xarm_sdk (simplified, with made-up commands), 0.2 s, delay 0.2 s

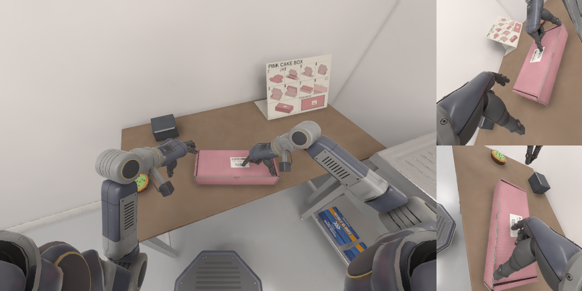R 444 -157 89, -5 -11 -99, 42 90 -12, 72, tips 14 -12 123, 15 105 124, 6 44 75, -10 40 67, -22 39 60. L 425 125 164, 26 0 -97, -74 64 -20, 96, tips 15 12 123, 24 -106 124, 7 -106 125, -10 -40 66, -21 -39 60. Base. Head 0 50. Camera 110 -1 633, 64 0 -77, 0 -100 0
right.set_servo_cartesian([443.5, -156.8, 89.5, -173.0, -0.1, 154.9])
right.set_gripper_position(638)
right.move_thumb(14.5, -12.5, 122.9)
right.move_index(14.9, 105.4, 123.6)
right.move_middle(6.3, 43.6, 74.6)
right.move_ring(-9.5, 39.9, 66.6)
right.move_little(-21.6, 39.3, 59.9)
left.set_servo_cartesian([424.9, 124.8, 164.0, -168.1, 9.5, -128.8])
left.set_gripper_position(850)
left.move_thumb(14.7, 12.5, 122.8)
left.move_index(23.8, -105.7, 124.1)
left.move_middle(6.5, -105.9, 124.8)
left.move_ring(-10.0, -40.2, 66.3)
left.move_little(-21.3, -39.2, 59.9)
base.move(0.0, 0.0, 0.0)
head.move(-0.1, 50.1)

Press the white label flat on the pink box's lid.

right.set_servo_cartesian([446.8, -173.5, 88.2, -172.9, -0.1, 154.9])
right.set_gripper_position(635)
right.move_thumb(14.6, -11.7, 123.4)
right.move_index(14.9, 104.5, 124.2)
right.move_middle(6.3, 43.6, 75.0)
right.move_ring(-9.5, 39.9, 66.7)
right.move_little(-21.5, 39.3, 60.0)
left.set_servo_cartesian([424.8, 124.7, 164.0, -168.1, 9.5, -128.8])
left.move_thumb(14.8, 12.7, 122.8)
left.move_index(23.8, -105.9, 124.0)
left.move_middle(6.4, -106.1, 124.8)
left.move_ring(-10.0, -40.2, 65.5)
left.move_little(-21.1, -39.2, 60.0)
head.move(0.1, 50.1)
